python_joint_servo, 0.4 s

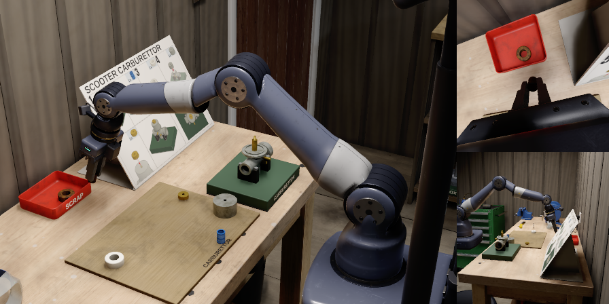R joints 1 59 44 1 58 5, 752 -10 97, 32 1 -95, -10 -99 -4, 18. Torso joints 526. Base. Camera -122 1259 1017, 33 -80 -50, -93 -38 0
arm.servo_j([0.020, 1.034, 0.763, 0.018, 1.015, 0.080])
arm.gripper.move(0.018)
torso.move(0.526)
base.move(0.000, 0.000, 0.000)

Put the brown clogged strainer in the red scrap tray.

arm.servo_j([-0.052, 1.259, 0.407, -0.011, 1.070, 0.056])
arm.gripper.move(0.015)
